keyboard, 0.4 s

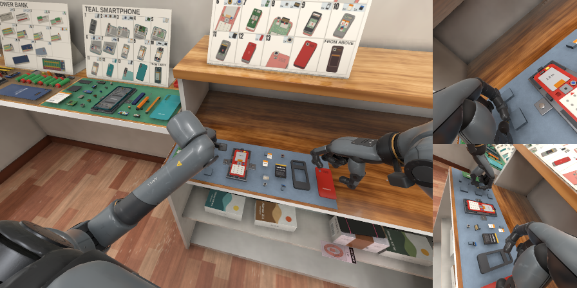R 291 398 289, 0 100 0, -52 0 85, 25, tips 17 18 107, 27 75 109, 6 44 75, -13 40 66. L -29 484 433, 0 100 0, -24 0 -97, 0, tips 17 -38 108, 24 -53 110, 6 -44 68, -13 -42 61. Base. Camera 506, 0 71 70, 100 0 0

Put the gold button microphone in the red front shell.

L> d9 f9 s7
